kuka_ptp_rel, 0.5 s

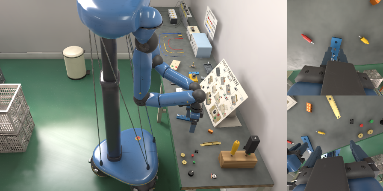R joints 15 -8 118 0 -111 -2, 369 -293 139, 0 0 -100, -23 -97 0, 94. L joints -47 18 72 0 -90 29, 396 -122 50, 0 0 -100, -30 -95 0, 24. Torso joints 784. Base. Camera -22 -1278 1246, 7 75 -66, 100 -6 4

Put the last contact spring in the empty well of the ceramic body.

L: PTP_REL {A1 -0.03, A2 0.51, A3 -3.85, A4 0.01, A5 3.36, A6 0.02}
